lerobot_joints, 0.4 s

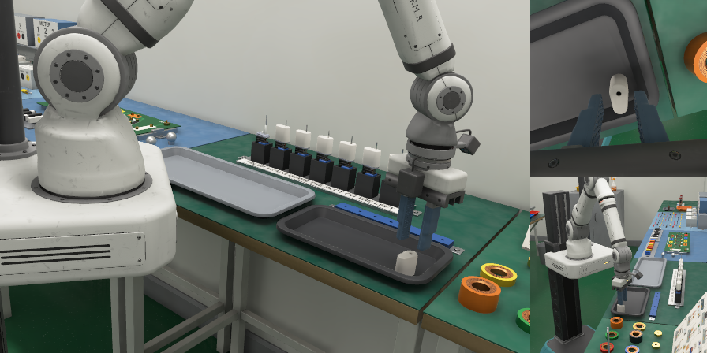R joints 11 37 113 0 30 -32, 537 -96 867, -1 0 -100, 36 -93 0, 31. Torso joints 528. Base. Camera 97 -739 1212, 27 90 -33, 96 -26 7
{"j1.pos": 11.3, "j2.pos": 37.4, "j3.pos": 113.0, "j4.pos": -0.2, "j5.pos": 30.1, "j6.pos": -32.4, "grip.pos": 28, "t1.pos": 528.4, "forward.pos": 0.0, "left.pos": 0.0, "turn_left.pos": 0.0}

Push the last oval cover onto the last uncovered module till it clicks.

{"j1.pos": 11.3, "j2.pos": 40.4, "j3.pos": 112.9, "j4.pos": -0.3, "j5.pos": 27.2, "j6.pos": -32.3, "grip.pos": 28, "t1.pos": 528.4, "forward.pos": 0.0, "left.pos": 0.0, "turn_left.pos": 0.0}
